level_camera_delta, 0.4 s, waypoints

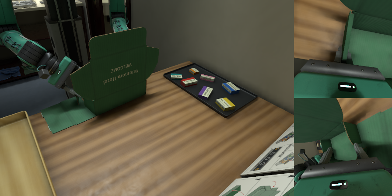R -231 424 623, 76 65 4, -59 70 -40, 74. L -42 496 774, 24 92 -31, -78 0 -62, 9. Base. Camera 1279, 2 61 80, 100 -4 0

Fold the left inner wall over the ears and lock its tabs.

R510547506485500523489 L500510503500501500491 B500500500
